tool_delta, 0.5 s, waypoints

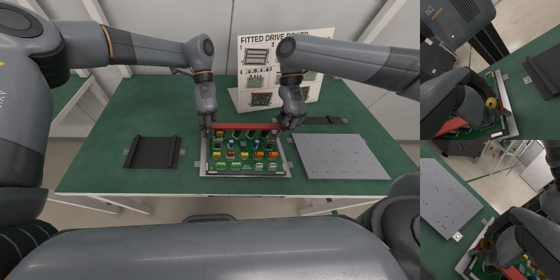R 274 392 336, 0 100 0, 14 0 -99, 19, tips 17 29 123, 25 66 125, 6 62 124, -13 40 65. L -24 390 340, 0 100 0, -21 0 98, 19, tips 17 -30 123, 25 -66 125, 6 -65 124, -13 -40 64. Base. Head -3 56. Camera 475, 0 83 56, 100 0 0

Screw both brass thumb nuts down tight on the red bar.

R502499501500500613484t503527490i499483495m500487495r500500494 L499499499500501604485t503472488i499516495m500513494r500500495 B500500500
